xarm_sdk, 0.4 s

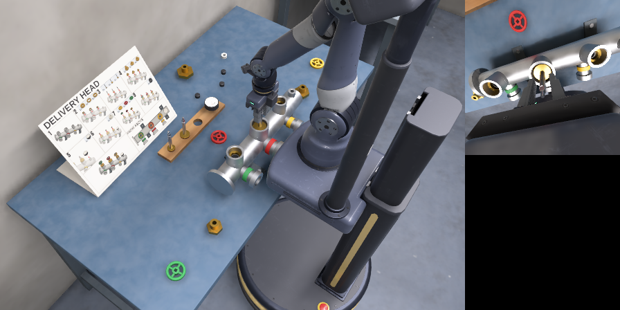R 283 21 988, 0 -1 -100, 0 -100 1, 29. Base. Camera -166 812 2026, 33 -48 -81, -81 -59 2
arm.set_servo_cartesian([282.8, 21.2, 987.8, 179.5, 0.2, 0.2])
arm.set_gripper_position(225)
base.move(0.0, 0.0, 0.0)

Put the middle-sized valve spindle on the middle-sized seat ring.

arm.set_servo_cartesian([283.3, 21.7, 1000.4, 179.5, 0.2, 0.2])
arm.set_gripper_position(265)
base.move(0.1, -0.1, 0.0)
